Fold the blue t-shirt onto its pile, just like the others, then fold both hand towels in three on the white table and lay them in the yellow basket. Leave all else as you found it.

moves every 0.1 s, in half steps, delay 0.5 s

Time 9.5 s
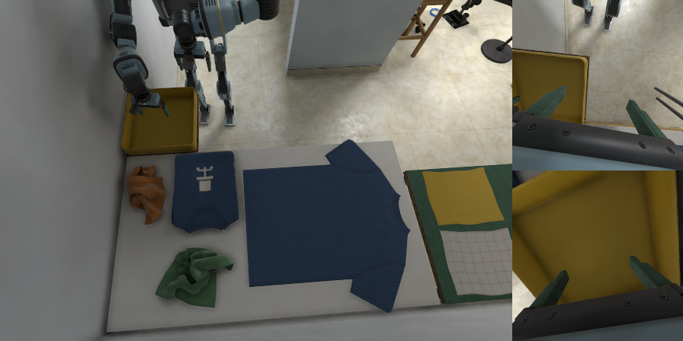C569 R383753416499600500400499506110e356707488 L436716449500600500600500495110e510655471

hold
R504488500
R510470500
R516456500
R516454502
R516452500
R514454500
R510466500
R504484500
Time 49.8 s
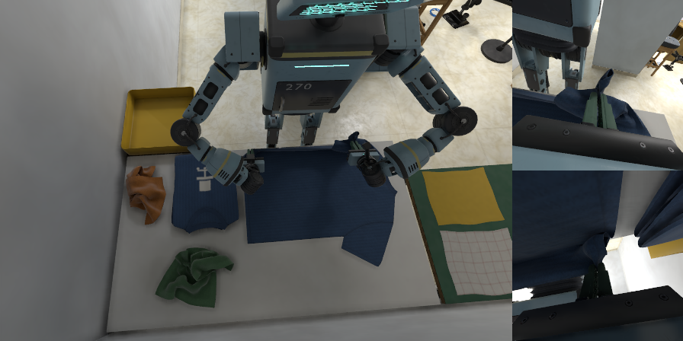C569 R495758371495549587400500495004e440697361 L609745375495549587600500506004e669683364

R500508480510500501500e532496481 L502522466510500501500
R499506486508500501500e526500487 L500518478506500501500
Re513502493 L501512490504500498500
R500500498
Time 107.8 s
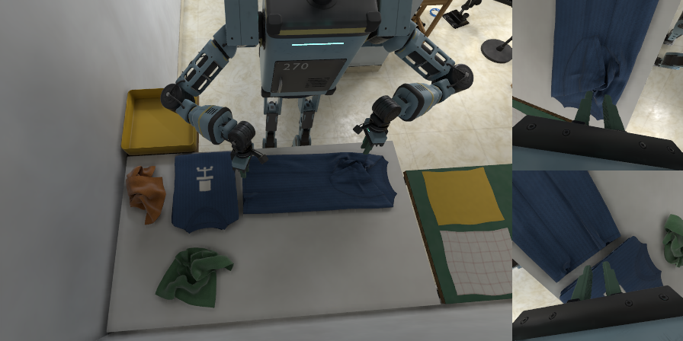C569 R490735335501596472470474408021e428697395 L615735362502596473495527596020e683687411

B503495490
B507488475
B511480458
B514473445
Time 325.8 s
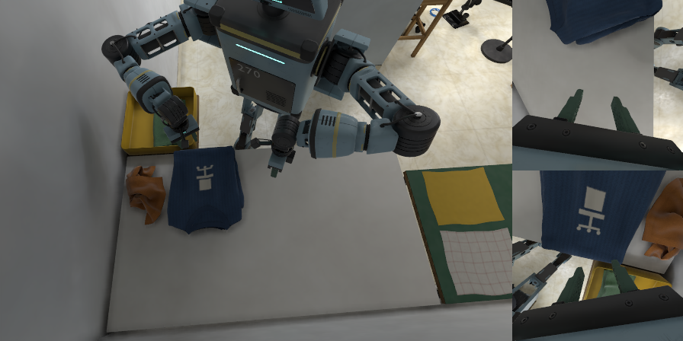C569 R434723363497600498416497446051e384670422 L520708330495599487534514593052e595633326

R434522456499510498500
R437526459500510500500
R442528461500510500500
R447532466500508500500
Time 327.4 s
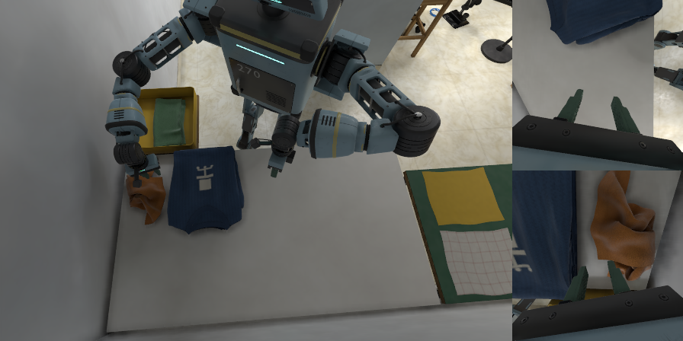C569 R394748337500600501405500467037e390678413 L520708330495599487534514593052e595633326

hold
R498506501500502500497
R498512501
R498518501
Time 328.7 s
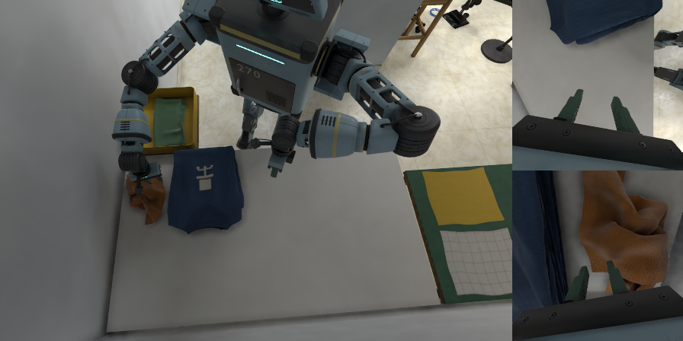C569 R391762336500600500404500472034e395686410 L520708330495599487534514593052e595633326

R500508500e504496494
R499502498
hold
hold
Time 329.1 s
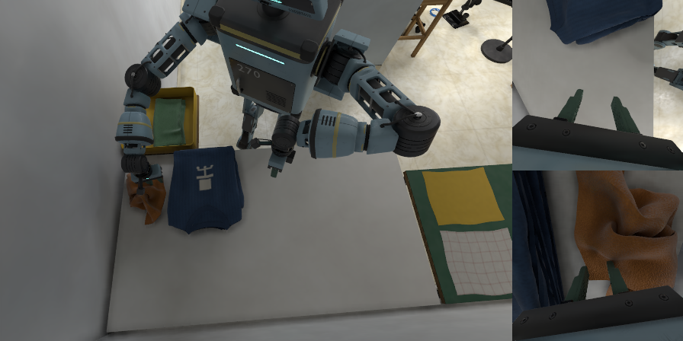C569 R390768337500600500404500474034e397689410 L520708330495599487534514593052e595633326

hold
hold
R500502500
R500504500
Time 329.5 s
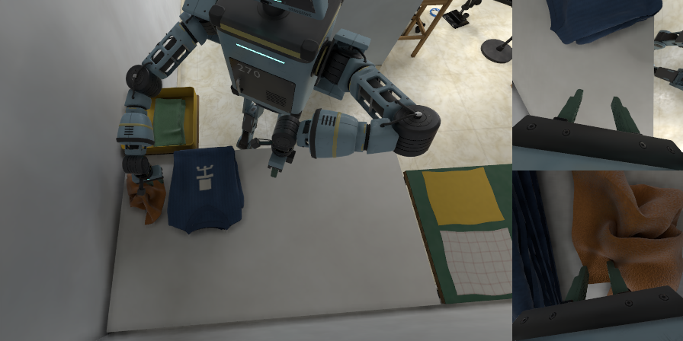C569 R390770337500600500403500474034e398689409 L520708330495599487534514593052e595633326

R500504500
R500504500
R500504500
R500504500
R500504500
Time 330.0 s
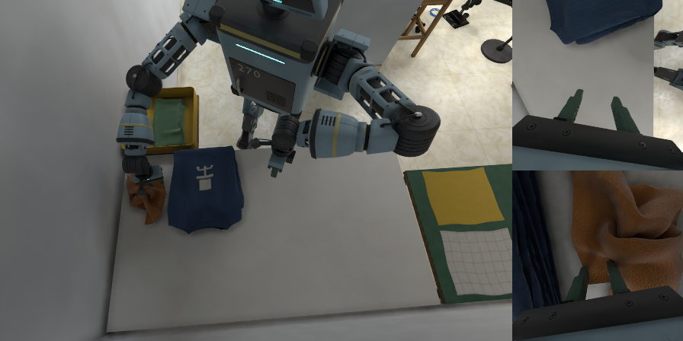C569 R390770337500600500403500475034e398689409 L520708330495599487534514593052e595632326

R500504500
R500504500
hold
hold
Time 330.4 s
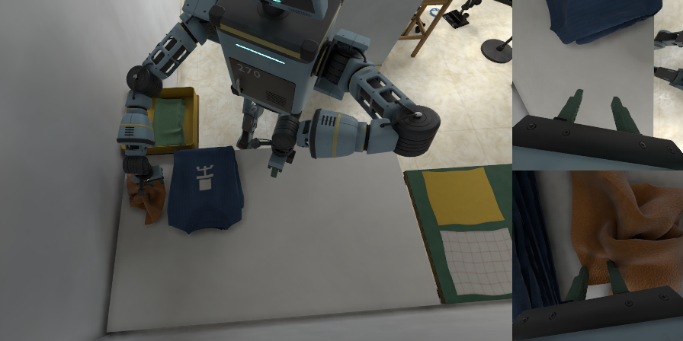C569 R390770337500600500403500475034e398690409 L520708330495599487534514593052e595632326

hold
hold
hold
R500504500
hold
R500504500
R500506500
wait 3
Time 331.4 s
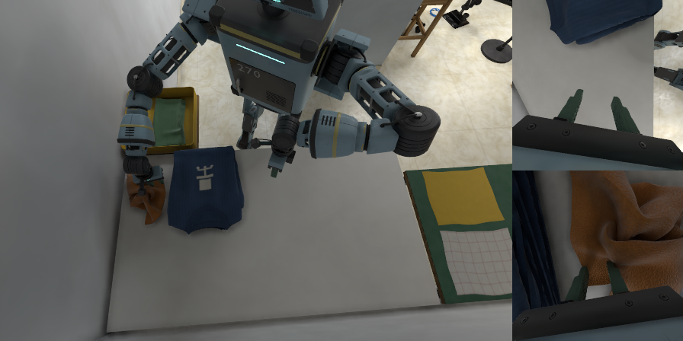C569 R390771337500600500403500475034e398690409 L520708330495599487534514593052e595632326

hold
hold
hold
R498504501500500500490
R496506500
R493506499
R496504500500500500497
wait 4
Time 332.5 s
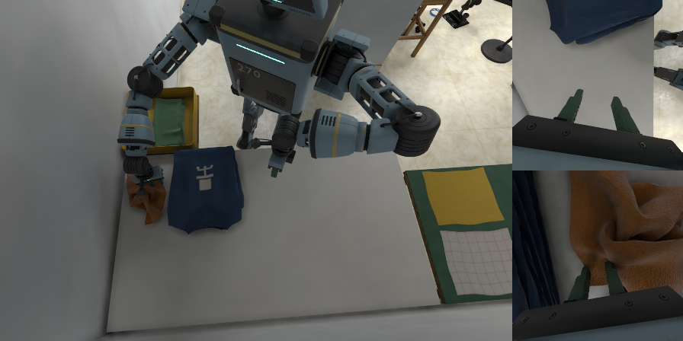C569 R389771336500600500403500475024e399690408 L520708330495599487534514593052e595632326

R497506499500500500490
R493506499
hold
hold
hold
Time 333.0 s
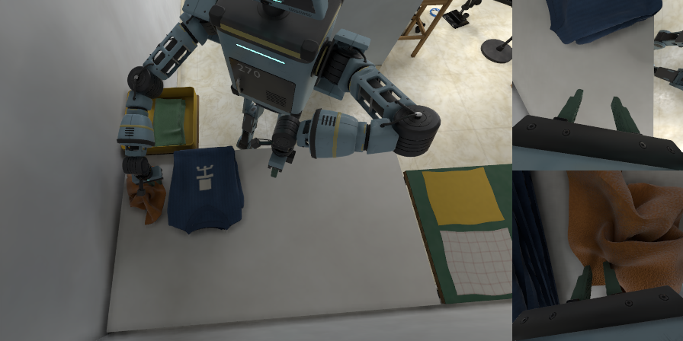C569 R389771336500600500403500475021e398690408 L520708330495599487534514593052e595632326

hold
R496506500500500500494
R491506499500500500494
hold
R496506500501500502495
hold
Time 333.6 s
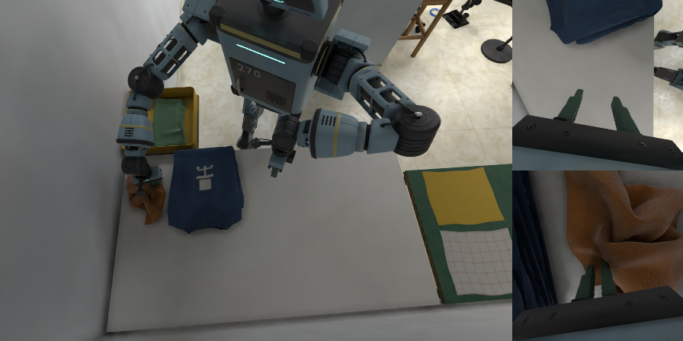C569 R388771336500600499403500475012e399690408 L520708330495599487534514593052e595632326

hold
hold
hold
hold
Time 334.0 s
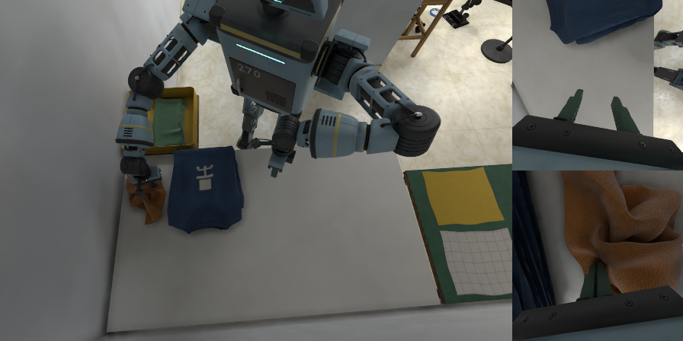C569 R387771336500600499403500475002e399690408 L520708330495599487534514593052e595632326

R500498500
R501496502
R503492501501498502500
R503490501
R503492501
hold
R498500501
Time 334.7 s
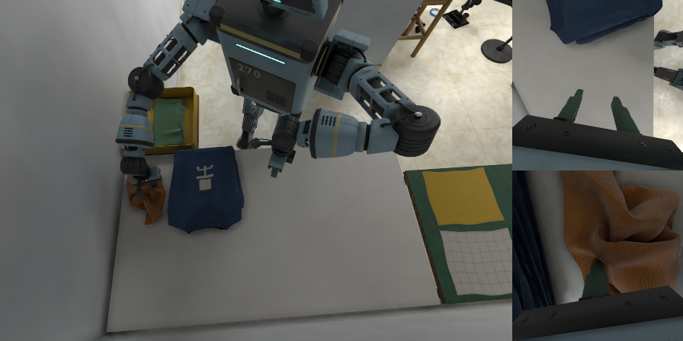C569 R387771336499600500403499475000e399690408 L520708330495599487534514593052e595633326

hold
hold
hold
R507498501500500504540
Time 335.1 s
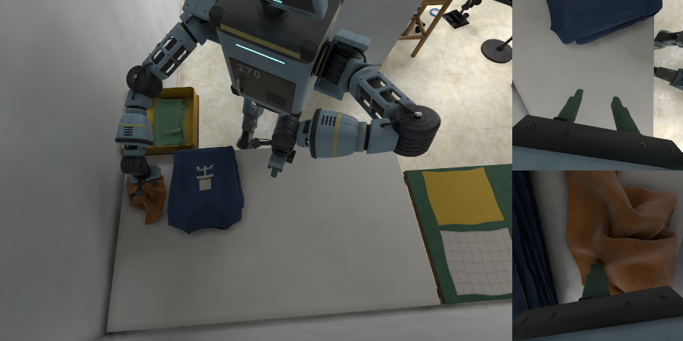C569 R388769336499600500403499474000e398689408 L520708330495599487534514593052e595632326

R514496503499500509540
R519494503499500509540
R517494504499502509529
hold
R503500501
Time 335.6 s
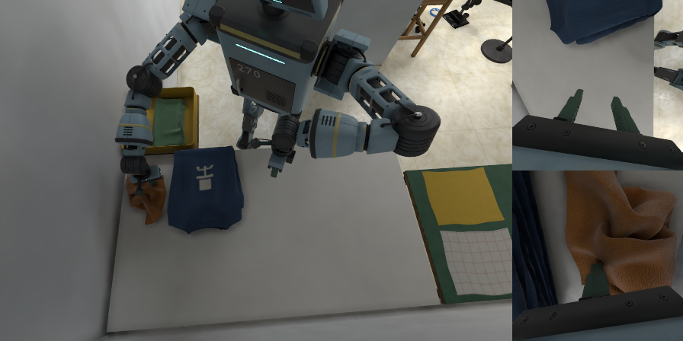C569 R388769336499600500403499474000e398689408 L520708330495599487534514593052e595632326

hold
hold
hold
R499506503
